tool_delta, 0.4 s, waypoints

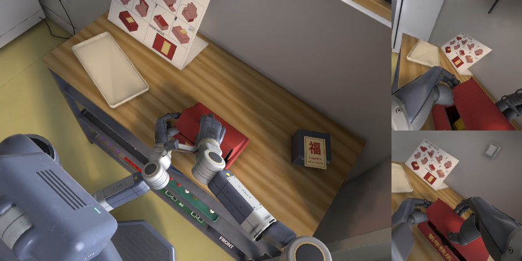R 86 910 444, -11 94 33, 30 -28 91, 52, tips 15 13 124, 23 80 126, 6 80 125, -10 40 66, -21 39 60. L 23 966 519, 69 33 64, 65 9 -75, 0, tips 15 -39 125, 24 -55 126, 6 -54 126, -10 -43 56, -22 -42 51. Base. Camera 1889, 7 89 44, 100 -8 0

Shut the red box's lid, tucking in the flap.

R498499505501500500498t500502500i500498500m501500500r500500500l500500500 L500501500500498500518t500512500i500488500m500488500r500501502l500501503 B500500500
